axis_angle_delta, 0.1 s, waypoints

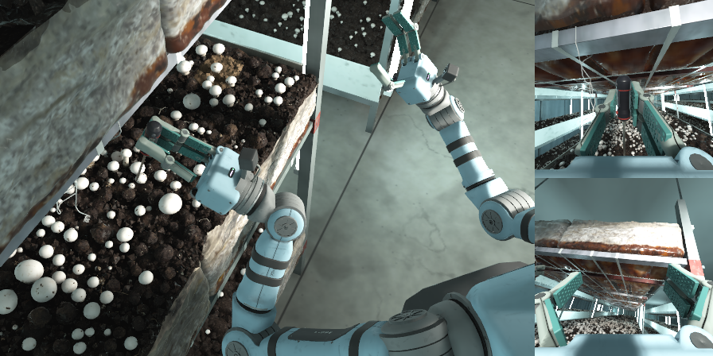R 575 13 1427, 32 59 74, 76 -63 16, 120. L 413 474 1491, 53 70 48, 82 -58 -5, 20. Camera -166 501 2116, 58 -20 -79, -33 -94 0

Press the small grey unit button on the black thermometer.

right position: 0.0 0.0 0.1; rotation: -0.32 -0.18 0.93 0.4
left position: -1.4 2.9 0.7; rotation: 0.44 0.41 0.80 14.5; gripper: 1.3
